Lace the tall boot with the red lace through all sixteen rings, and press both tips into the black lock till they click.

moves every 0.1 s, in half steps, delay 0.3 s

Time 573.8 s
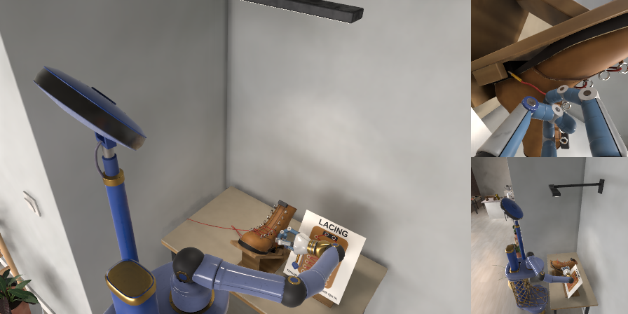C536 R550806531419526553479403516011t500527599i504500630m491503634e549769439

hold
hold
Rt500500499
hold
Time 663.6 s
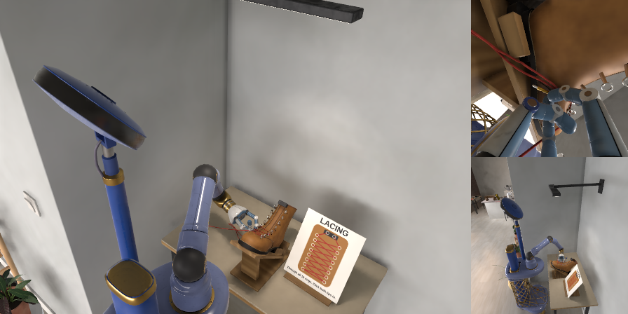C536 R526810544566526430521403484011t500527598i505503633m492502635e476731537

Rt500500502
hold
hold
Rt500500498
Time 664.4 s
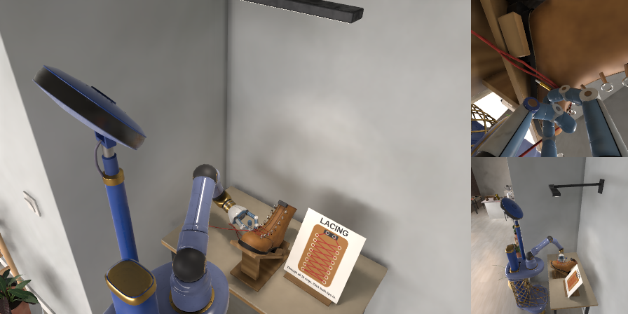C536 R526810544566526430521403484011t500527598i505503633m492502635e476731537

Rt500500501
hold
Rt500500502
hold
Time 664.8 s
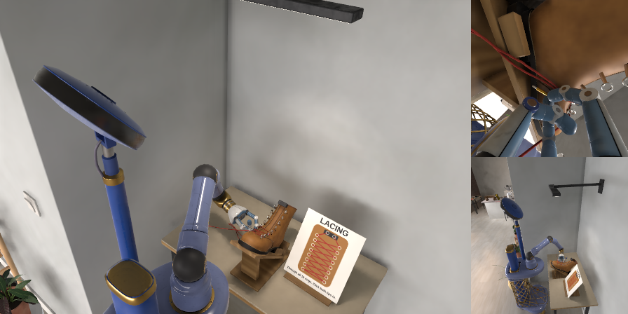C536 R526810544566526430521403484011t500527597i505503633m492502635e476731537

hold
R497498501t500490515i499500499m503500497
R497498503t500463533i504502499m498503497
R496498505t500459530i509505499m493506497
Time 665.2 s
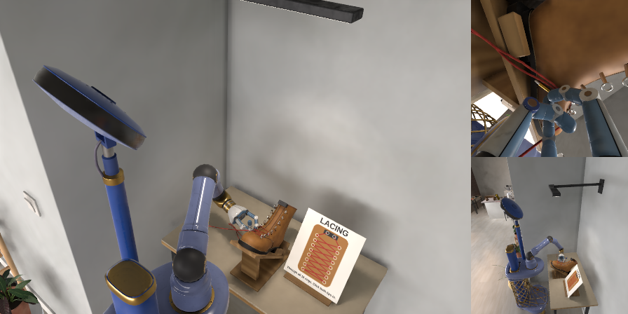C536 R526810544566526430521403484011t500527599i505503633m492502635e476731537

R496498505t500469518i509505500m493506499
R496498505
R497498503t500493503m498502500
Rt500496501
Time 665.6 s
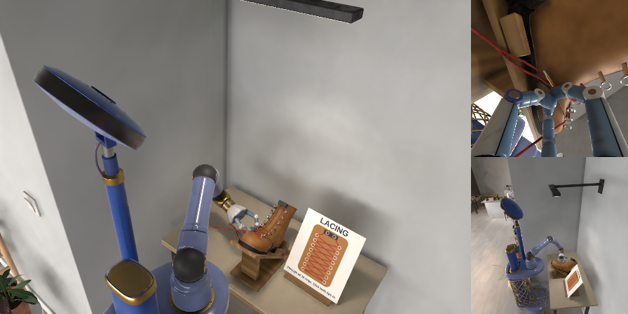C536 R525810545566526430521403484009t500490630i513506633m487507633e475731537

hold
hold
hold
hold
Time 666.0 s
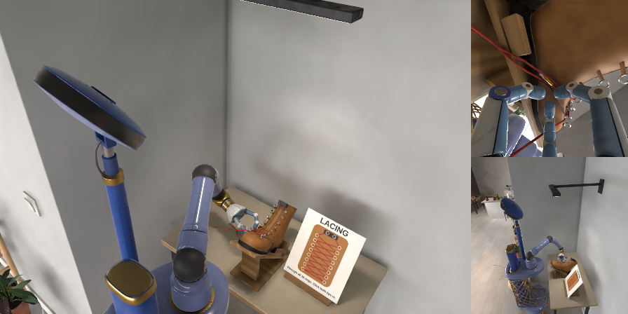C536 R525810545566526430521403484018t500483633i515508633m485509633e475731537

Rt500504504
Rt500504503
Rt500510496
Rt500510495
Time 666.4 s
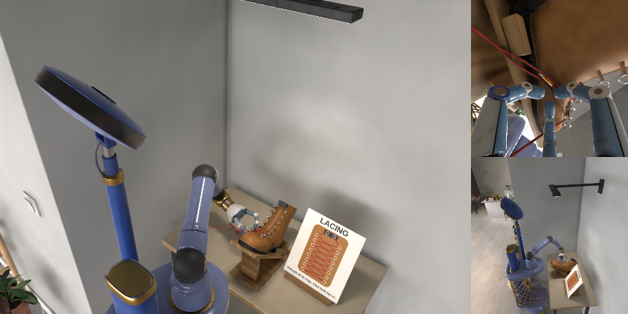C536 R525810545566526430521403484017t500483634i515508633m485509633e475731537

Rt500510495
Rt500510494
Rt500509494
Rt500509494
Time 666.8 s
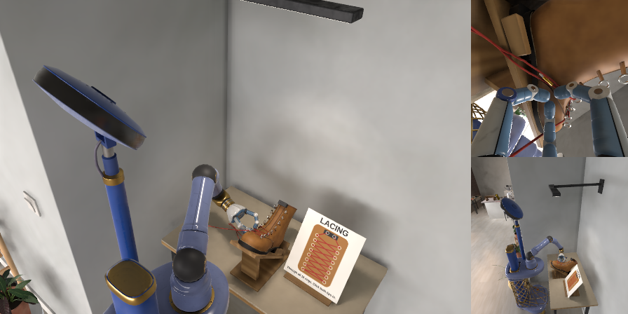C536 R525810545566526430521403484010t500495631i515508633m485509633e475731537

Rt500509493
Rt500508493
Rt500508493
Rt500508492
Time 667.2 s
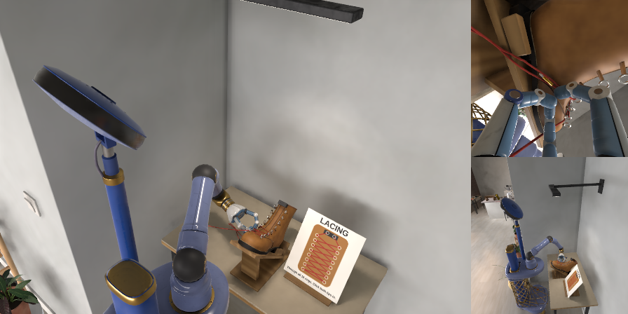C536 R525810545566526430521403484010t500506623i515508633m485509633e475731537

R502502501t500507492
R505510502t500507492
R511518505t500507491
R513520501t500506492
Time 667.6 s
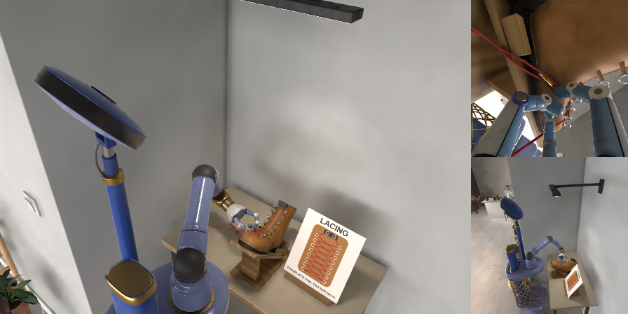C536 R525810545566526430521403484018t500517613i515508633m485509633e475732538

R513518499t500506492
R511512494t500505493
R510506492
Rt500502497
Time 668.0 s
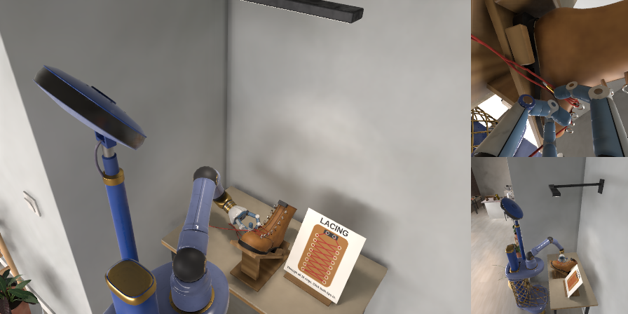C536 R528814545566526430521403484022t500524604i515508633m485509633e476735539

Rt500501499
R500500500t500501500
Rt500501501
hold
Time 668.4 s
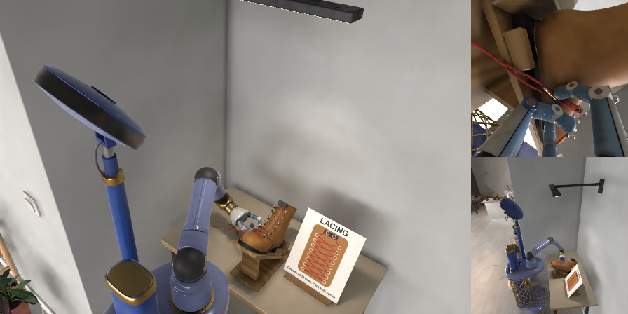C536 R529814544566526430521403484025t500527599i515508633m485509633e477735539

R501500498t500499499
Rt500499499
R503502497
Rt500499499
R503500497t500500499
R504500495
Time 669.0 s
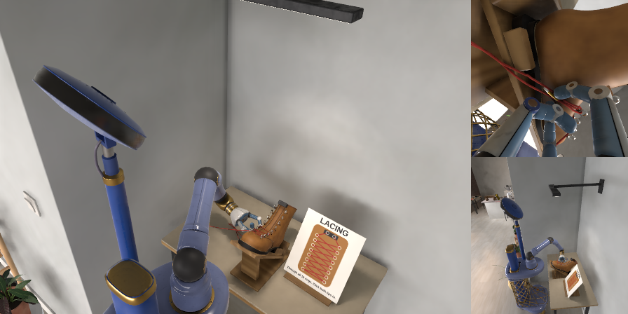C536 R529815544566526430521403484024t500527599i514508633m486509632e477735539

R505500494t500501501
R500500500
R500500500t500501502
Rt500500501
Rt500499499
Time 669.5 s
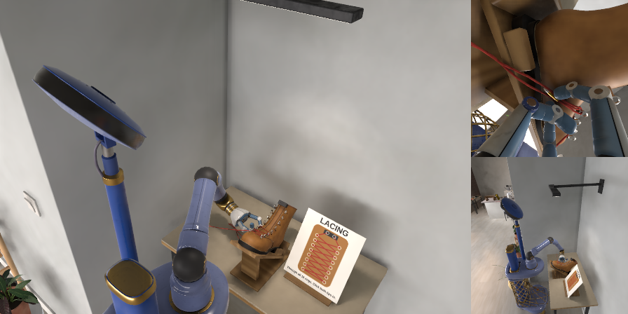C536 R529815544566526430521403484024t500528599i514508632m486508632e477735539

Rt500499499
Rt500499499
Rt500500499i498499501m502499501
Ri496498501m503498501
hold
Rt500500501i498499501
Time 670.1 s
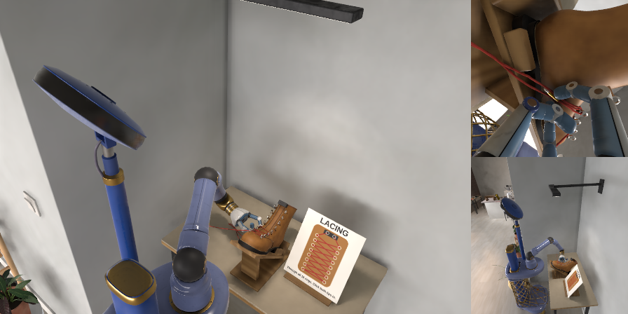C536 R529815544566526430521403484024t500527598i514508632m486508632e477736539

Ri501501501m500500501
Rt500501502i502501501m499501501
Ri503501501m498501501
Rt500500499i503501502m497501502
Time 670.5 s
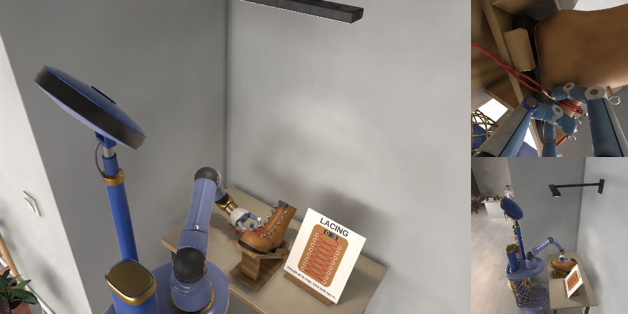C536 R529815544566526430521403484019t500527599i511506633m488506633e477736539

hold
hold
hold
hold
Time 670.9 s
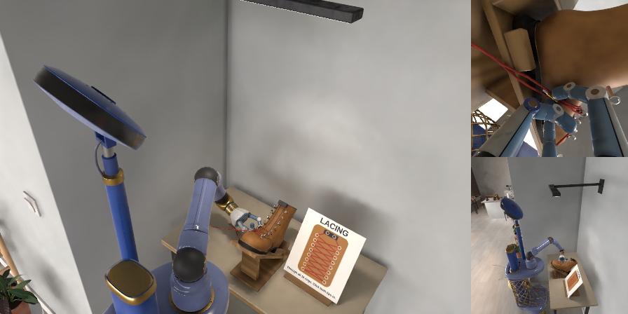C536 R529815544566526430521403484021t500527598i512506633m488507633e477736539

hold
R501498498t500490515i495498499m505498499
R500498500501500498500t500464533i500501499m501501499
R496498505t500460531i502503499m499502499
R491496509499500497500t500468519i504503499m496503499
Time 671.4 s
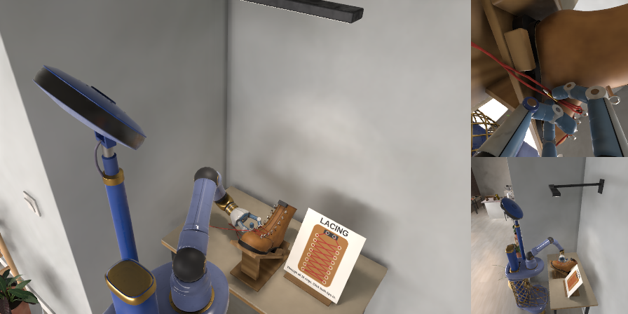C536 R529815544566526430521403484021t500527598i512506634m487506633e477735539

R493494510493500492500t500484507
R498492510486500483500t500493502m498501500e476542514
R501496507484500477500e463558519
R501500503483500479500
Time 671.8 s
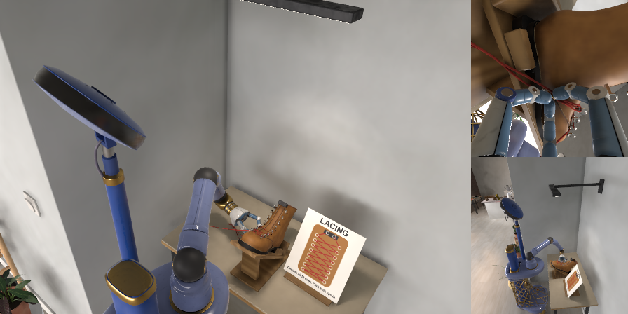C536 R528814546567524429519403485013t500488631i513508633m487508632e475738539

R500500500489500486500e477536507
hold
hold
hold
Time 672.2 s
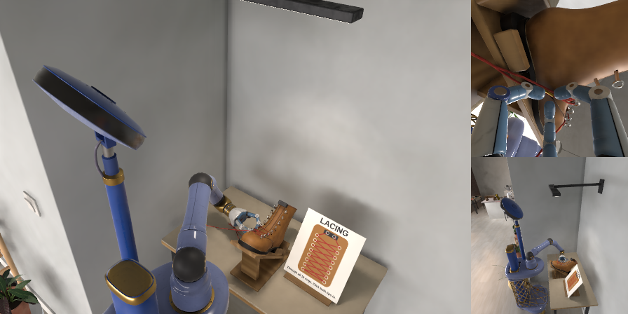C536 R528813547568506427505400496017t500483632i514509632m486509632e469748542

Rt500504503
hold
Rt500508498
Rt500510495
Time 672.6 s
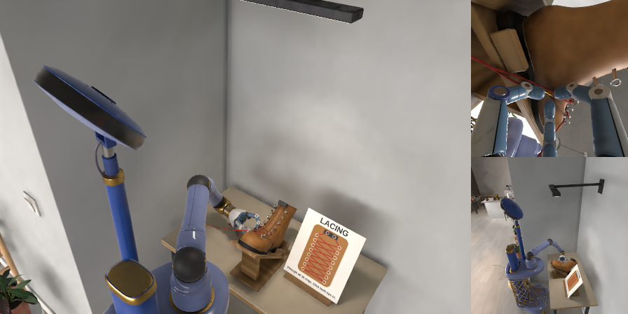C536 R528813547569505427504400497017t500484633i514509632m485509632e469748542

Rt500510495
Rt500510494
Rt500509494
Rt500509493
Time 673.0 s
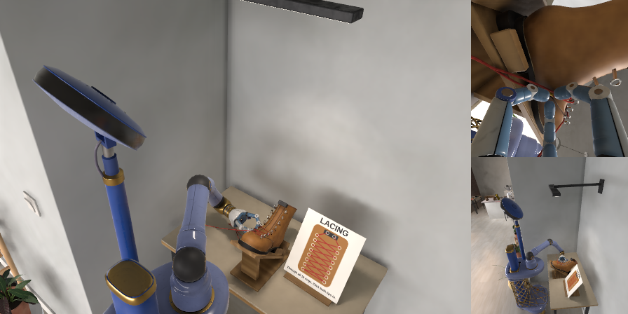C536 R528813547569505427504400497010t500494630i514509632m485509632e469748542

Rt500509493
Rt500508493
Rt500508492
Rt500508492
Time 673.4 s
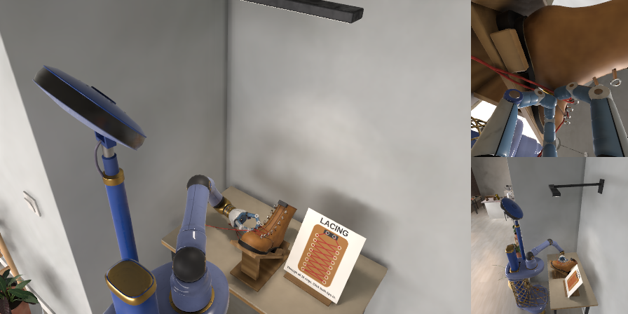C536 R528813547569505427504400497010t500506623i514509632m485509632e469748542

Rt500507492
R504500495t500507492
R508500493t500507492e491500500
R509500491t500506492e487500501
